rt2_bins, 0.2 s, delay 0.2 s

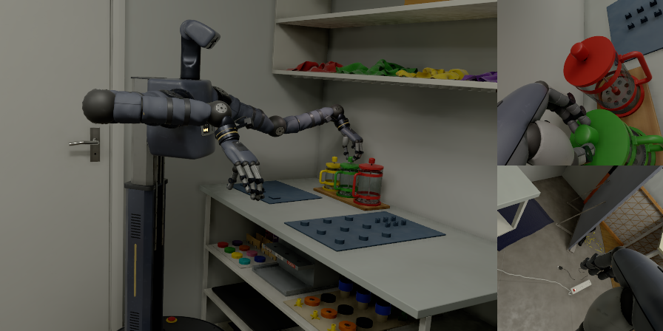R 400 -441 240, 0 0 -100, 87 -50 0, 96, tips 15 -12 123, 21 106 124, 4 106 125, -13 107 122, -28 104 102. L 593 604 190, 0 0 -100, -92 40 0, 18, tips 15 -31 124, 24 -64 125, 6 -63 124, -10 -42 56, -22 -42 51. Base. Camera 771 -1750 565, -26 95 -19, 96 28 5

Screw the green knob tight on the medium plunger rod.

0 128 128 128 128 128 128 0 128 128 128 128 128 128 128 128 128 128 128 128 128 128 128 128 128 131 128 127 127 244 127 138 131 129 124 129 128 125 129 128 128 128 128 128 128 128 128 128
